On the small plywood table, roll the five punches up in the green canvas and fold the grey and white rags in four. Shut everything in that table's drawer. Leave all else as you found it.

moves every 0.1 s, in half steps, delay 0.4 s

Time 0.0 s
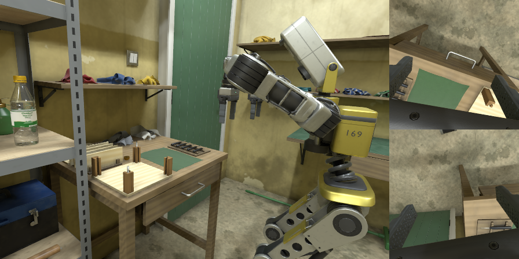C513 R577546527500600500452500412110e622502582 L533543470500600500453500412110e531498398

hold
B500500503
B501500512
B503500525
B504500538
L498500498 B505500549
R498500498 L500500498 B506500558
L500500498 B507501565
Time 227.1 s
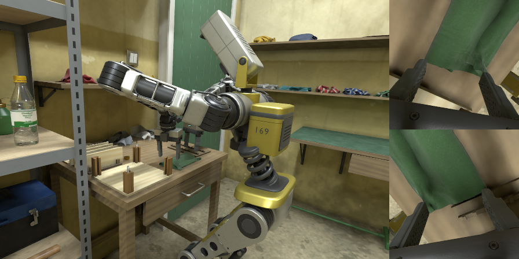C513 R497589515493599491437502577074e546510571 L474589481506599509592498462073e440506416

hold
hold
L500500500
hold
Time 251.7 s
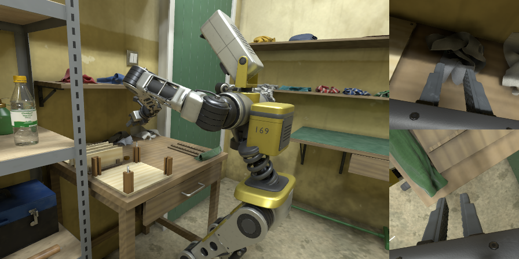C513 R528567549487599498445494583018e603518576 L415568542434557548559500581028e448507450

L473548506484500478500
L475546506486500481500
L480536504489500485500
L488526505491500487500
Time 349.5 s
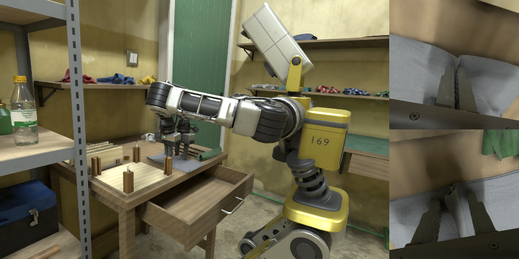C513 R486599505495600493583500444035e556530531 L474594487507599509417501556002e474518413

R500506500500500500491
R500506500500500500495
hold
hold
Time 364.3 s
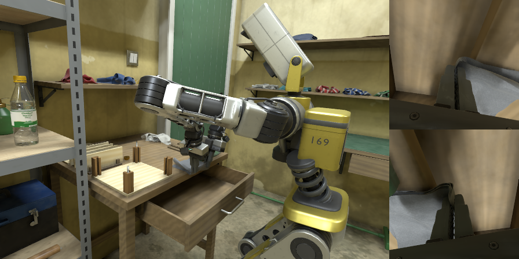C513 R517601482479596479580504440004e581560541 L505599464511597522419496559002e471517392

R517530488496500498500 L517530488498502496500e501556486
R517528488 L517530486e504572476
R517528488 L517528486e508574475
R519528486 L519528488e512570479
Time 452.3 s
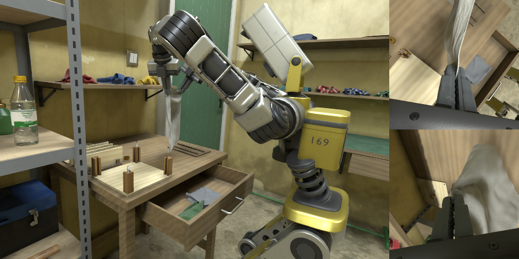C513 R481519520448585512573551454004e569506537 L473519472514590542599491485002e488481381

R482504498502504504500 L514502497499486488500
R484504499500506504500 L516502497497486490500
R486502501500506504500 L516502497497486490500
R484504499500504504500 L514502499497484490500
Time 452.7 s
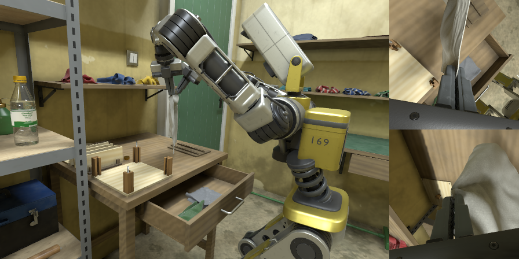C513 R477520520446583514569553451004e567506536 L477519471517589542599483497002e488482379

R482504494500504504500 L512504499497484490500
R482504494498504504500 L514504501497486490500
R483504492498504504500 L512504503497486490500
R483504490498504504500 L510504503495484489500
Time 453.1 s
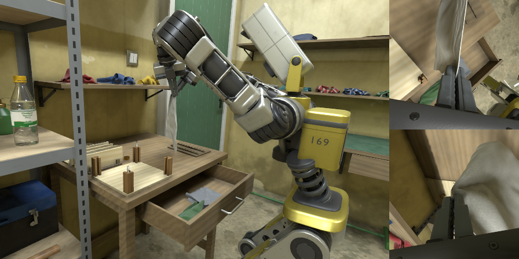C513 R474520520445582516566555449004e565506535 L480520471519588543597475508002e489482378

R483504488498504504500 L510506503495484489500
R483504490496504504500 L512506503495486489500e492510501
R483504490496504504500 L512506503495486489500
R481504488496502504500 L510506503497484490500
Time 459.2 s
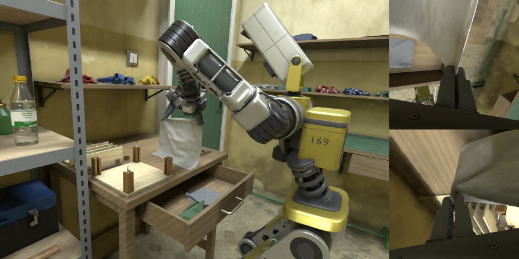C513 R464551521447584511556545430004e560522534 L507551489530585543551447568002e486482396

hold
hold
hold
R499504506 L506502501
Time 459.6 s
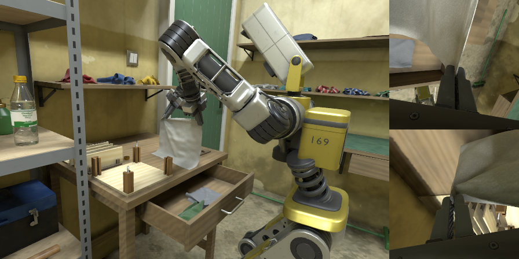C513 R464551521447584511556545430004e560522534 L507551489530585543551447568002e486482396

R503508508500502500500 L508506503
R507514513 L507512509
R511518515500502498500 L509516511
R514524519500504498500 L510518517
R516528522500504498500 L510520519
R518530524500504496500 L512522519
R518528522498504496500 L512524519
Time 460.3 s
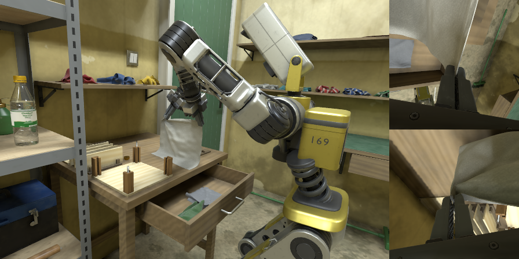C513 R465553523448585512556544429004e561523536 L508553490531585543551447568002e486483399

R520526522498504496500 L514524519
R520526522498504496500 L514522519
R520528524499504494500 L514520519
R518526524499504494500 L514522519
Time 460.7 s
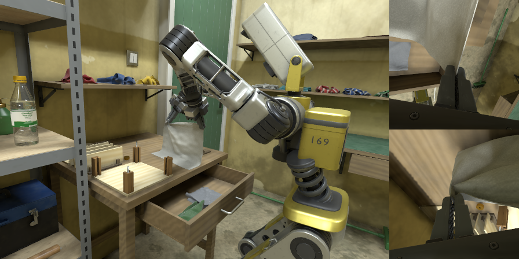C513 R469559527451586513555542428004e565526539 L511557494531585543551447568002e486484404

R518526524499504494500 L516524520
R518526524499502494500 L516522520
R520528524499502494500 L516522518
R520528524499504494500 L514522517
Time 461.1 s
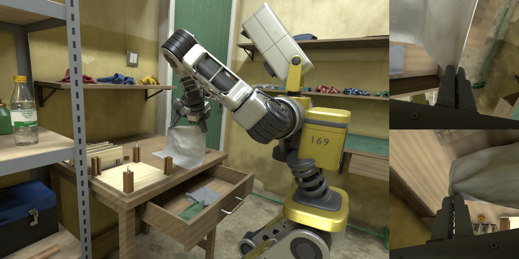C513 R473565532454588513554539426004e568529541 L514562498531585542551447568002e487485411

R516526522499504494500 L512522517
R512524517498504496500 L511520513
R500518504 L498518498
R487512489498502504500 L485514485500502502500
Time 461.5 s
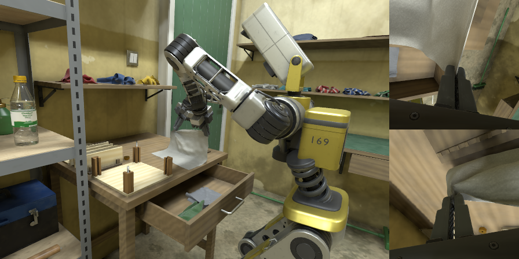C513 R477571537459590513554536424004e570531543 L517567502531585543551447568002e488487417

R478508478497502506500 L476512476500504504500
R476508476499502506500 L474512474500506504500
R474508474499502506500 L472512473498504504500
R474510474499502506500 L472514473498504504500
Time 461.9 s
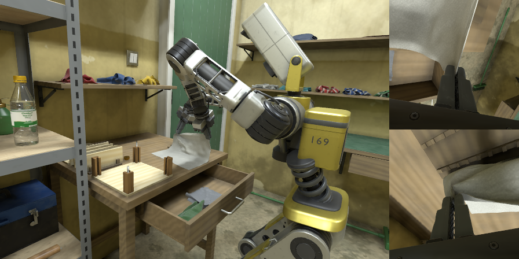C513 R478575539461591513553534422004e570533543 L518571503531585542551448568002e488488418

R476510476497502506500 L474514474500504504500
R476512478497502506500 L476516474500504504500
R478514478497502506500 L476520476498504504500
R480520478 L478524476496502504500
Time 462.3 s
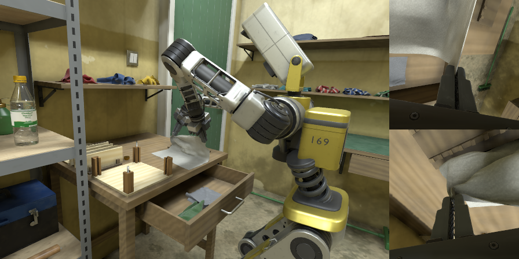C513 R473577534457590512551535421004e567534540 L512574498530586541555450567002e485490414

R480522478498502504500 L480526478498502504500
R482522480e485506487 L480526478498502504500
R484520482500502504500e485502489 L482522482498502504500
R487516487 L485518485498502502500
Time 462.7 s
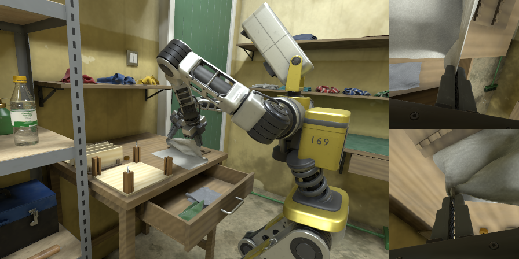C513 R468581528454588511548536420004e564537537 L506579492528588539559452566002e482492410

R491510489498500502500 L489514487498502502500e489514489
R493508491 L491510491e491514491
Le496508498
L498502500
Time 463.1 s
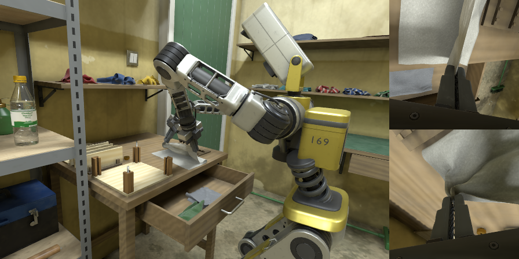C513 R465585525452587511546536419004e561538535 L503583488527589537561454565002e481494408

hold
R500500500
hold
hold
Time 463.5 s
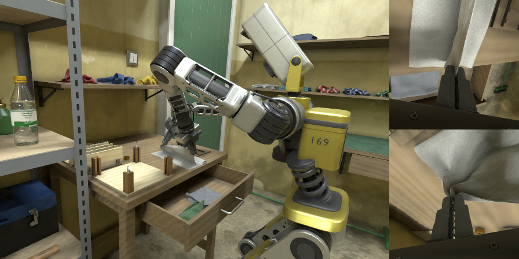C513 R463586523452587510546535419004e560539534 L501585487526589536561455565002e480496407

R498502498500502502500 L498502498
R496506496 L496506496498500502500e496508498
R495510493500502502500 L495512491496500504500e494510497
R491514491500502502500 L491514489496500504500e494510495
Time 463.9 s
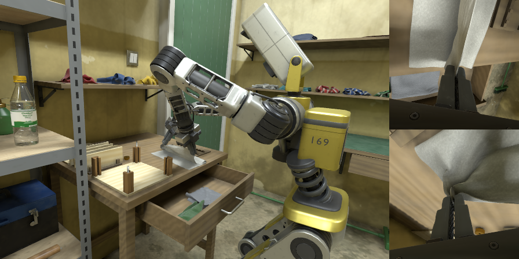C513 R463586523452587510546535419004e560539534 L501585487526589536561455565002e480496407

R489516489500502502500 L489516489496500504500e494510495
R489518487500502504500 L487520487494500503500e494512497
R489518487500502504500 L487522485494500503500e494512499
R489520487500502504500 L487522485496500504500e494512497
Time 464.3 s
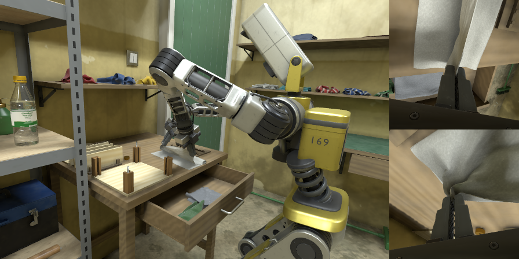C513 R462588522450586511544536418004e559540533 L500587485525591534562458566002e479498406

R487520487 L487522487495500506500e494512497
R489520489500500502500 L489522487496500504500e494514499
R491516491500500502500 L491520489496500504500e494514499
R493514491 L493518491496500504500e494514497
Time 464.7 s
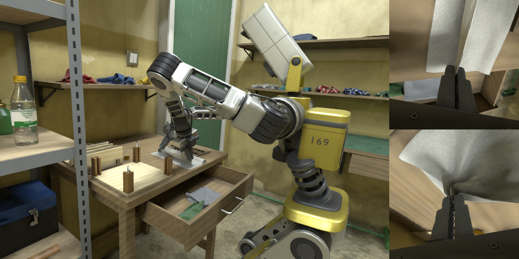C513 R460592519448585512542537417004e558542531 L497591482523592531563462568002e477500405

R495510493 L495514493e494514495
R496506496 L496508496498500502500e496510498
L498504498
R500502498
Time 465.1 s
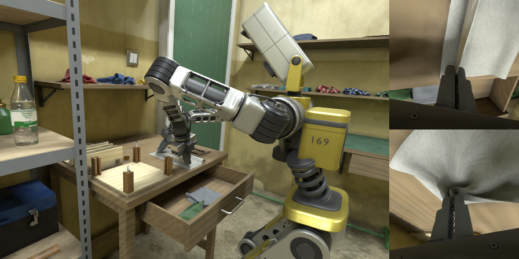C513 R458596517447584512542537417004e556544528 L495596480520594528564466569002e476504405

hold
hold
hold
hold
R500500500500500500518
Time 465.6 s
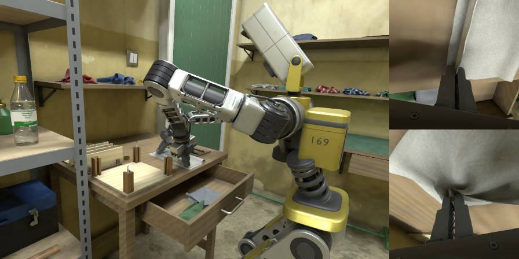C513 R457596516447584512542537417004e556544528 L495597479519594527564467569002e475505405

hold
hold
hold
hold
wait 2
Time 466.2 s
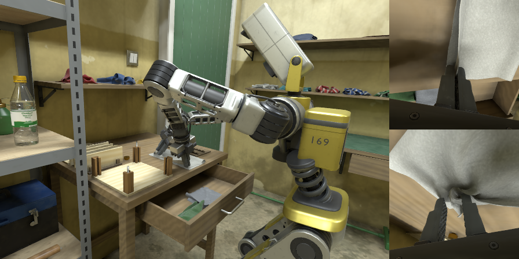C513 R457596516447584512542537417022e556544528 L495597479519594527564467569002e475505405

hold
R498500502502500502500
R494498501502498504500
R488496501504496504500
R484494503506494505500
R478494504507494507500
R473496506507494509500
R469498507507492511500
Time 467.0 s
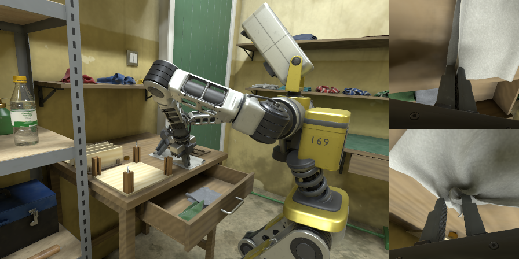C513 R456596517445583512542539418022e556544528 L495597479519594527564467569002e475505405

R469500507509492511500
R473496508509494509500
R477492508507494509500
R487478507506494505500
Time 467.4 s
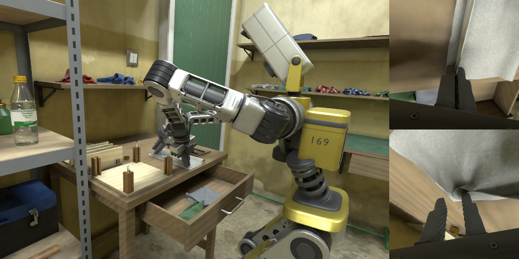C513 R450595518439578513544547423022e554545525 L495597479519594527564467569002e475505405

R499466510504496500500
R509460511504496498500
R517464510502496496500
R525470508503496492500
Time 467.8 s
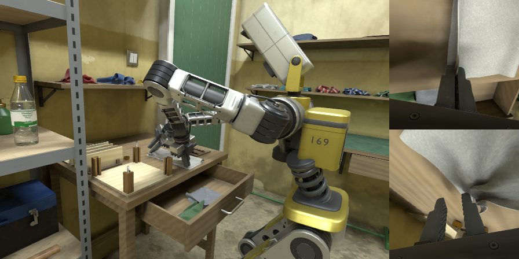C513 R446592519435575514545553428022e552544523 L495597479519594527564467569002e475505405

R531476509503496488500
R535476507501496486500
R535478507501496486500
R535478509501494486500
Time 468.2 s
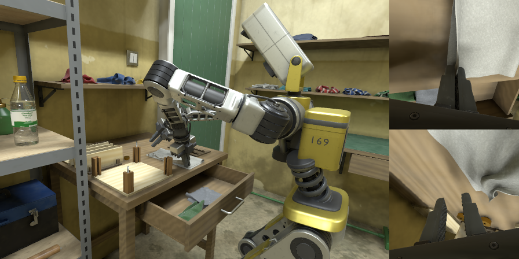C513 R449585521437576514548553430022e555540528 L495597479519594527564467569002e475505405

R535478507501494486500
R535476509503496486500
R533476507503496488500
R530480507501496488500
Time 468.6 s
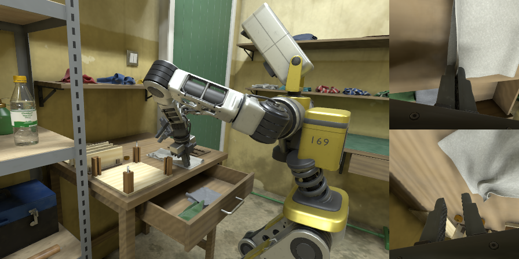C513 R457580523445582513556549433022e558536532 L495597479519594527564467569002e475505405

R526484506501498490500
R520488504501498492500
R514492503
hold
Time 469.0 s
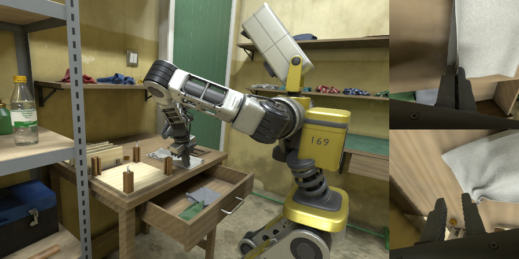C513 R464575525452587513562544435022e560532535 L495597479519594527564467569002e475505405

R502498500500500498500
hold
hold
R498502500502496500508
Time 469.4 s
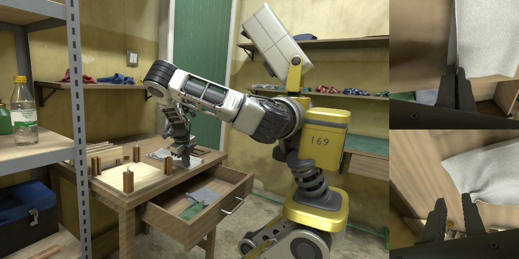C513 R467573525455588513564542436022e562531536 L495597479519594527564467569002e475505405

R498502498504490500500
R496502498508486501500
R496504496508482501500
R495504493510476501500
